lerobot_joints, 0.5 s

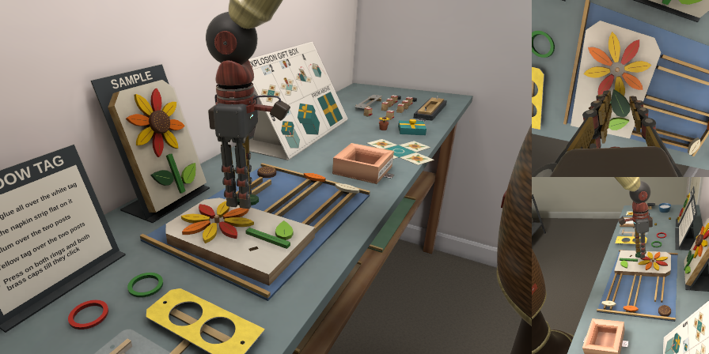R joints -32 40 22 81 -1 36 6, 575 342 103, 0 -1 -100, 46 -89 1, 34. Torso joints 327. Camera 68 814 465, 62 -66 -43, -74 -68 -3
{"j1.pos": -32.3, "j2.pos": 40.4, "j3.pos": 22.2, "j4.pos": 81.4, "j5.pos": -0.9, "j6.pos": 36.1, "j7.pos": 5.7, "grip.pos": 25, "t1.pos": 327.3}

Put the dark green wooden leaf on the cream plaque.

{"j1.pos": -39.1, "j2.pos": 40.7, "j3.pos": 25.0, "j4.pos": 83.4, "j5.pos": 0.0, "j6.pos": 31.0, "j7.pos": -11.0, "grip.pos": 18, "t1.pos": 327.3}
